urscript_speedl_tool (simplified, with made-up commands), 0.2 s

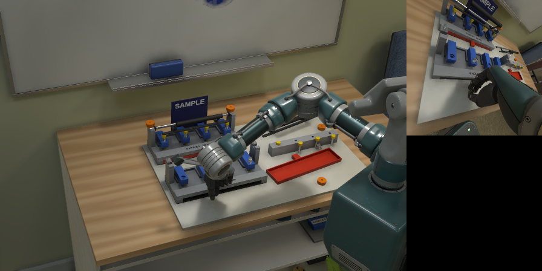R 76 1131 1228, 2 100 -6, 18 6 98, 4, tips 15 36 124, 24 56 126, 7 56 125, -10 41 61, -22 40 55. Camera 1197, 3 60 80, 100 -4 0

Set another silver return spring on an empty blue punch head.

speedl(in_tool([0.181, 0.099, -0.105, 0.28, -0.14, -0.18]), a=5)
rq_move(255)
set_thumb([0.000, 0.000, 0.000])
set_index([0.000, 0.000, 0.000])
set_middle([0.000, 0.000, 0.000])
set_ring([0.000, 0.000, 0.000])
set_little([0.000, 0.000, 0.000])
